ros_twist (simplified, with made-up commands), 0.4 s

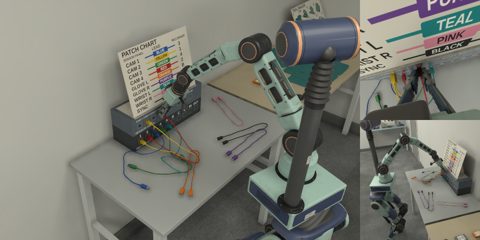R 665 199 149, 47 14 -87, 27 -96 0, 14. Base. Camera -663 936 1149, 70 -44 -57, -53 -85 0

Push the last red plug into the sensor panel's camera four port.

twist: {linear: {x: 0.017, y: 0.006, z: 0.001}, angular: {x: 0.00, y: -0.01, z: 0.00}}
gripper: {position: 0.000}
cmd_vel: {linear: {x: -0.001, y: 0.000}, angular: {z: 0.000}}
